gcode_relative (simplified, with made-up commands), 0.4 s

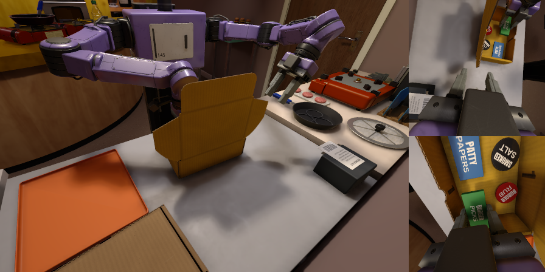R 510 -126 68, 0 0 -100, 100 0 0, 44. L 633 141 223, -3 -51 -86, -100 0 3, 45. Base. Camera 981 -323 467, -68 40 -62, 49 87 4

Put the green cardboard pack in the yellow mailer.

T1 G91 G1 X0.3 Y-0.4 Z-30.6 A0.0 B0.0 C0.0 S40.1
